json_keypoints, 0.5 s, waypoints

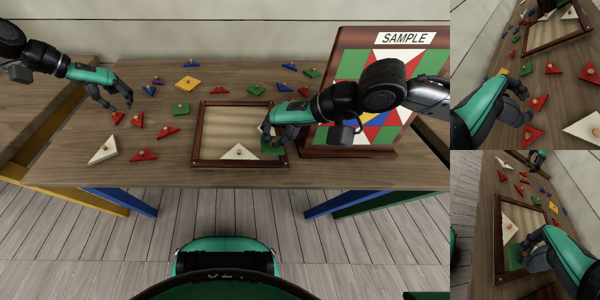R 415 -132 77, 0 -1 -100, 56 83 -1, 4, tips 15 36 124, 24 54 125, 6 58 125, -10 42 57, -22 41 53. L 552 334 83, 0 -1 -100, -46 89 -1, 28, tips 15 -25 124, 23 -69 125, 6 -69 126, -10 -40 66, -21 -39 59. Base. Head 0 44. Camera 171 0 404, 55 0 -83, 0 -100 0
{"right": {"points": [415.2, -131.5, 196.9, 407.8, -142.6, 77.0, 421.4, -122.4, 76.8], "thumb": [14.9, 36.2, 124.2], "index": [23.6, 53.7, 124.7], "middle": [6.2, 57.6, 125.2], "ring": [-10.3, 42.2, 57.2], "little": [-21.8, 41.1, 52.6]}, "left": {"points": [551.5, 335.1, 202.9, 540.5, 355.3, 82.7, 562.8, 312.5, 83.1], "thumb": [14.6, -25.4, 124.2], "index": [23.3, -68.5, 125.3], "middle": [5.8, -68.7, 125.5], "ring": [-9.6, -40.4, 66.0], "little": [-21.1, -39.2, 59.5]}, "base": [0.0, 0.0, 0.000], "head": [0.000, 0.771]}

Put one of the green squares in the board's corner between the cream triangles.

{"right": {"points": [415.4, -131.5, 196.9, 409.1, -140.8, 77.0, 420.3, -124.2, 76.8], "thumb": [14.2, 43.1, 122.2], "index": [23.2, 52.3, 124.1], "middle": [6.1, 53.0, 123.3], "ring": [-10.6, 41.6, 57.5], "little": [-21.2, 40.3, 53.3]}, "left": {"points": [574.3, 394.4, 174.6, 560.9, 412.7, 54.3, 590.0, 374.3, 54.9], "thumb": [14.6, -24.7, 124.3], "index": [23.3, -68.4, 125.3], "middle": [5.8, -68.8, 125.5], "ring": [-9.6, -40.5, 65.5], "little": [-20.9, -39.0, 59.7]}, "base": [-0.2, 0.3, 0.000]}
